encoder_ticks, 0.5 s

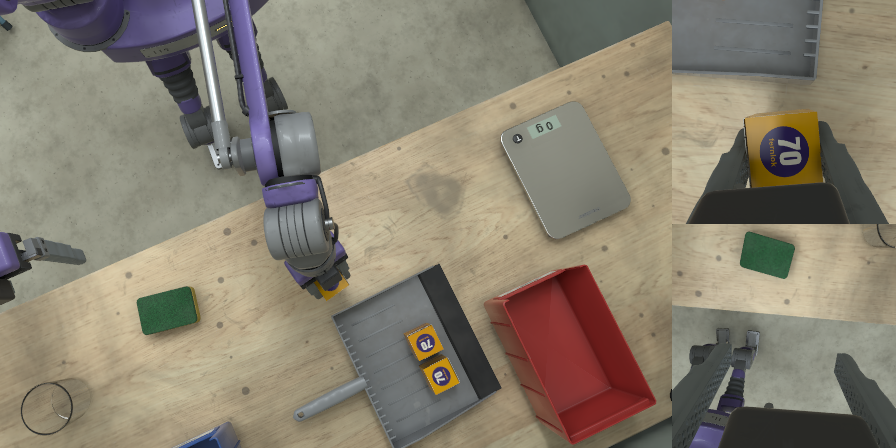R joints 11 26 45 2 82 -11, 485 -269 321, 0 0 -100, 0 -100 0, 80. L joints -14 32 89 -10 66 27, 633 45 85, 30 6 -95, 19 -98 0, 45. Torso joints 285. Camera 653 32 972, -12 7 -99, 41 91 1
2176,2349,2561,2066,2983,1920,80,1887,2408,3063,1933,2804,2359,45,285

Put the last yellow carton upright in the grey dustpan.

2175,2349,2561,2066,2984,1920,80,1993,2564,2928,2006,2767,2144,41,285
